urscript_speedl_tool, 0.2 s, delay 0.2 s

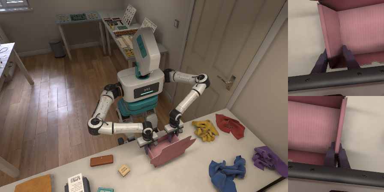R 50 1038 516, 5 99 -10, -90 0 -44, 9. L 237 1029 612, 8 99 -9, -90 3 -43, 44. Base. Camera 1054, 1 69 72, 100 -2 0

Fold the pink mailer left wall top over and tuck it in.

speedl(in_tool([0.000, 0.000, 0.000, 0.00, 0.00, 0.00]), a=5) # right
rq_move(255) # right
speedl(in_tool([0.002, -0.033, -0.005, -0.07, 0.01, 0.02]), a=5) # left
rq_move(227) # left
set_base([0.000, 0.000, 0.00])
